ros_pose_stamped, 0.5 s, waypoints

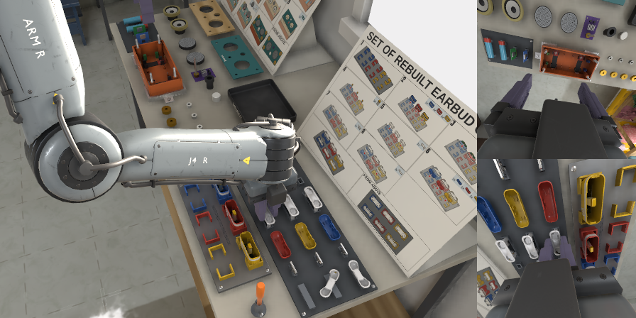R 329 -318 795, 0 0 -100, -100 0 0, 18. L 240 270 945, 0 0 -100, 0 -100 0, 94. Base. Camera 87 -785 1552, 24 61 -75, 93 -36 0
right_pose: {position: {x: 0.3291, y: -0.3177, z: 0.7954}, orientation: {x: 0.708, y: -0.706, z: 0.001, w: 0.001}}
right_gripper: {position: 0.0175}
left_pose: {position: {x: 0.2401, y: 0.2703, z: 0.9454}, orientation: {x: 1.000, y: 0.000, z: 0.000, w: 0.000}}
left_gripper: {position: 0.0940}
base: {forward: 0.0000, left: 0.0000, turn_left: 0.000}

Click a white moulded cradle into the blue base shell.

right_pose: {position: {x: 0.3041, y: -0.2790, z: 0.8438}, orientation: {x: 0.708, y: -0.706, z: 0.002, w: 0.000}}
right_gripper: {position: 0.0117}
left_pose: {position: {x: 0.2400, y: 0.2703, z: 0.9454}, orientation: {x: 1.000, y: 0.000, z: 0.000, w: 0.000}}
